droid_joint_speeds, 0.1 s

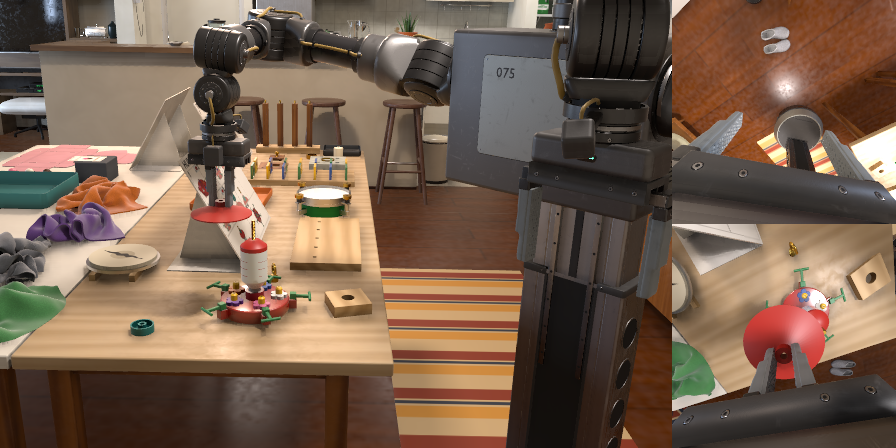R joints 125 74 -125 114 -84 7 91, 409 -510 234, 0 0 -100, -60 80 0, 21. L joints 125 34 -113 97 -84 27 148, 544 293 369, 0 0 -100, 0 -100 0, 110. Torso joints 793. Base. Camera 1126 558 597, -66 -69 -31, -72 69 2

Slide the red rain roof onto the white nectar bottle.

[0.01, 0.05, 0.08, 0.48, -0.04, -0.02, 0.44, 1.00, 0.00, -0.01, 0.00, -0.01, 0.00, 0.00, 0.00, 0.00, 0.000, 0.000, 0.000, 0.00]
